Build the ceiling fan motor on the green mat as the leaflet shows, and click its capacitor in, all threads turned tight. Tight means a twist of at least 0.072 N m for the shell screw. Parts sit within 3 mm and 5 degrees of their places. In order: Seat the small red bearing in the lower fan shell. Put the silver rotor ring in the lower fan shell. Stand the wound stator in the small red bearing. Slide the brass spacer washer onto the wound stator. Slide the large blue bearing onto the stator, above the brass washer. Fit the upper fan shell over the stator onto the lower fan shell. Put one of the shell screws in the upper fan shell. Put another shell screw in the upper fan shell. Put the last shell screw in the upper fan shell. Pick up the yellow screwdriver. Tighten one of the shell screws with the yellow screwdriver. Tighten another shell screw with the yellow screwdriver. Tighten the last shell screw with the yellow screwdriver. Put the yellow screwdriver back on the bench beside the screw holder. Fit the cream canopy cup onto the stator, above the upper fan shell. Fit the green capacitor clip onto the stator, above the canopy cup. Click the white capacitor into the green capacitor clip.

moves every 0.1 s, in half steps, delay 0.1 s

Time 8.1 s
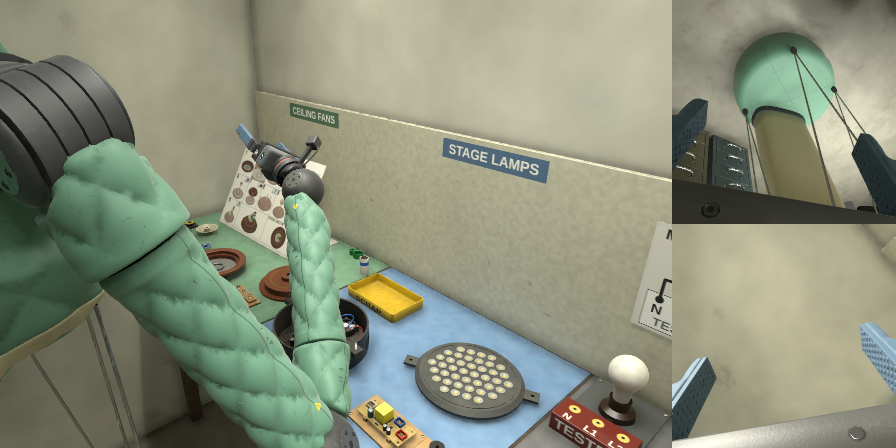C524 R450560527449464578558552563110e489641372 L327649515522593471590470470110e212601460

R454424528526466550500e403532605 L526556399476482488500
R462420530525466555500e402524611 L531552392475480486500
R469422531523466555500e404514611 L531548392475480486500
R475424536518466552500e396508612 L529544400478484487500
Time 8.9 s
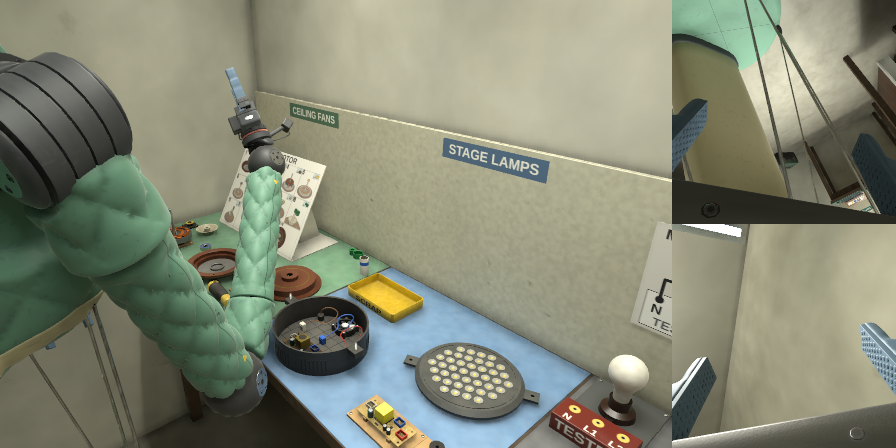C524 R434529545465416541486548586110e449648416 L337669478546575452586450504110e219612422

R468430592485496505500
R462430593482498501500
R454432594482502499500
R448436595481506497500
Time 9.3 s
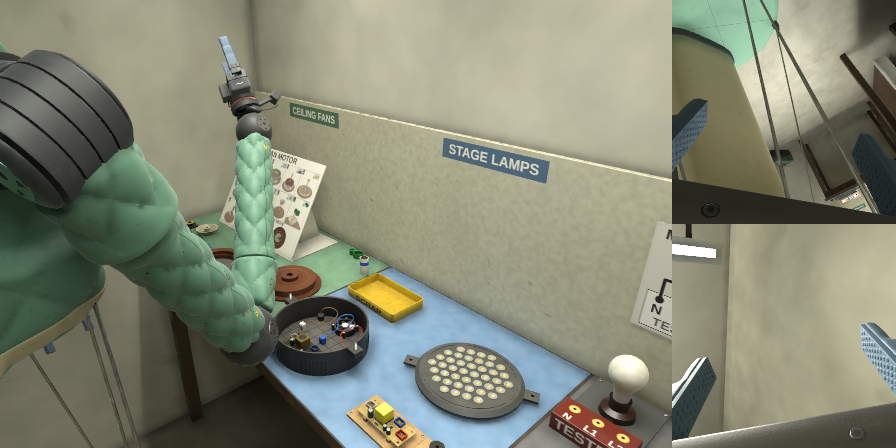C524 R426515566466420549482556580110e452638437 L338670477546574451586450506110e220612419

R446440594483508497500
R440446595483512497500
R438454591481516497500
R434462582484518499500
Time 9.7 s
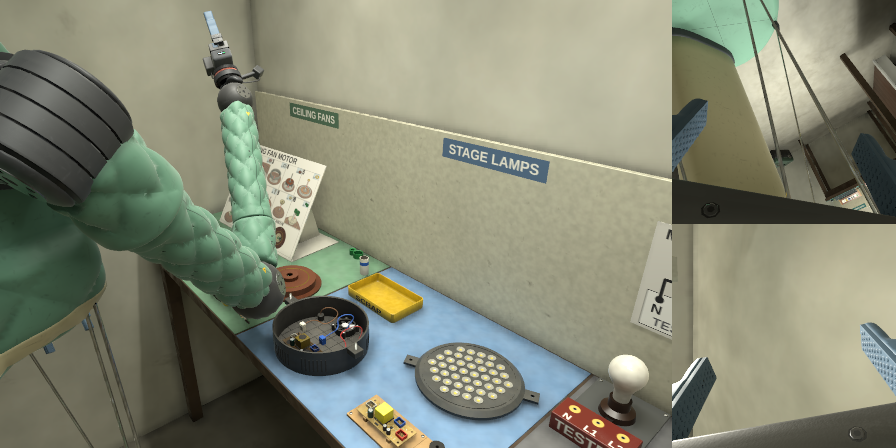C524 R414503587468426560488566574110e455624456 L338670477546574451586450506110e220612419

R432472570486516500500
R431486552486514500500
R435496539484512503500
R440512532480510501500
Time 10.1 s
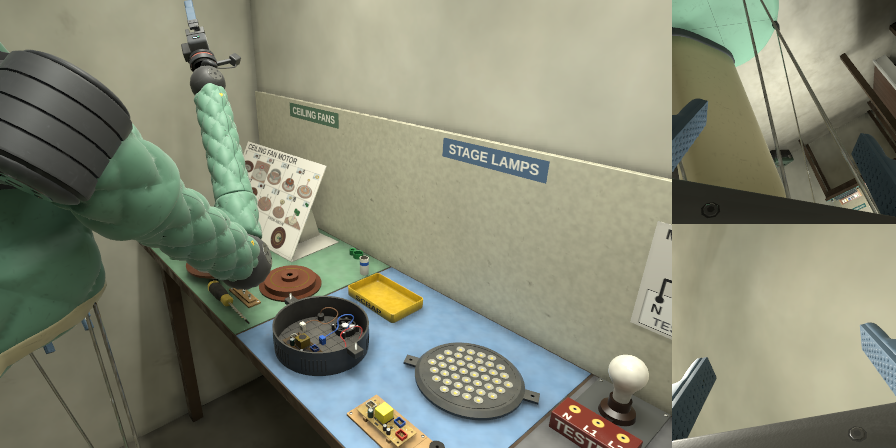C524 R399499601475433570495573568110e447614468 L338670477546574451586450506110e220612419

R447528533476512500500e508470525
R455546538473514494500
R460562541468514491500
R472580539461516486500
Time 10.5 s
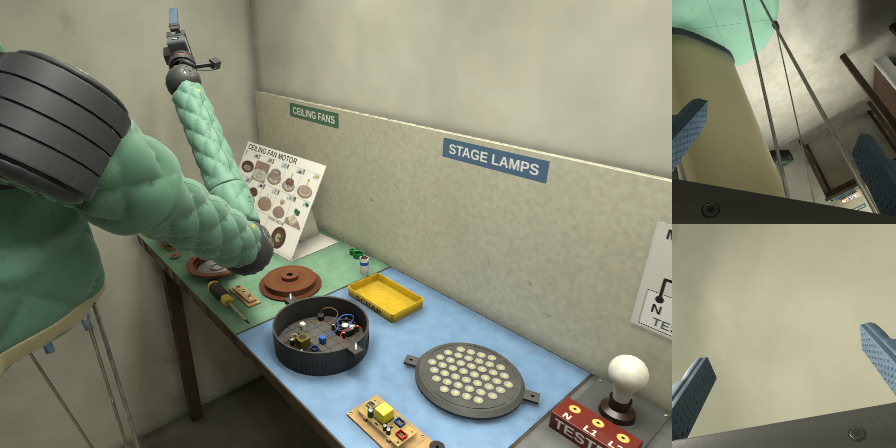C524 R387507609481447583502584554110e448609473 L338669477546574451586450506110e220612419

R482594537459518482500
R495610533456520477500
R502618526453520473500
R513626520448520468500e545448517
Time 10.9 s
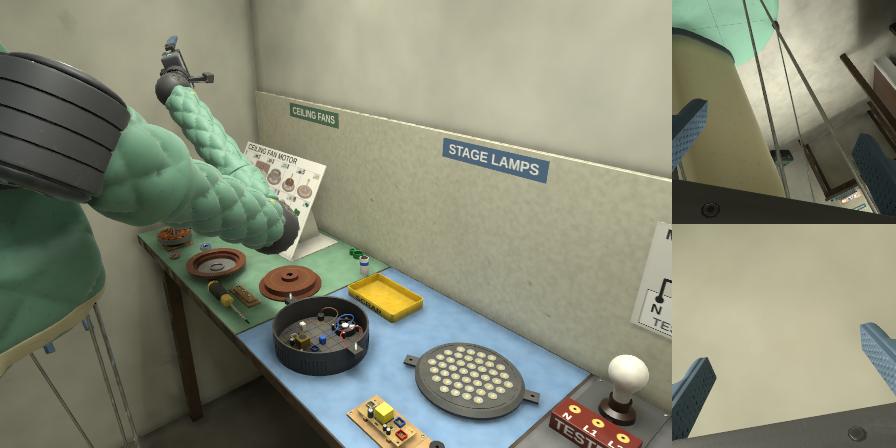C524 R384528618488477596520595525110e462598477 L338670477546574451586450506110e220612419

R524626510448520466500e530462511
R530626497448516464500e532464509
R532622487449510462500e536460508
R524608476455500463500
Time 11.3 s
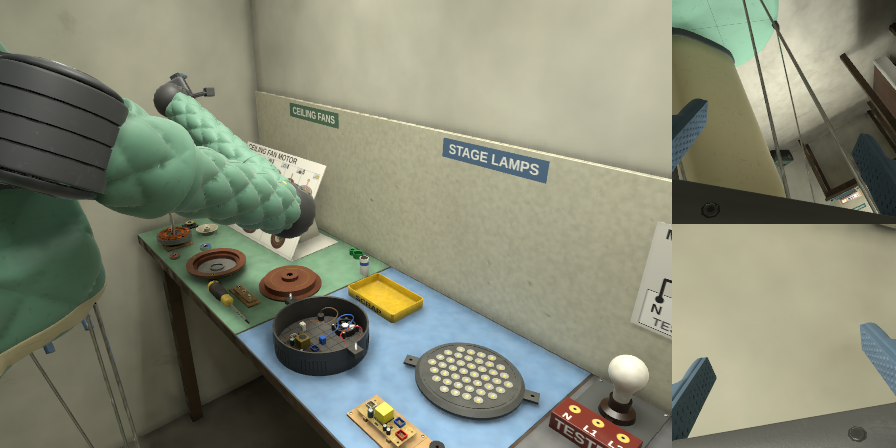C524 R389556619500515599545588487110e471590479 L338670477546574451586450506110e220612419

R513598466460492464500
R497592458462484466500
R482582452467478469500
R469576446469470471500
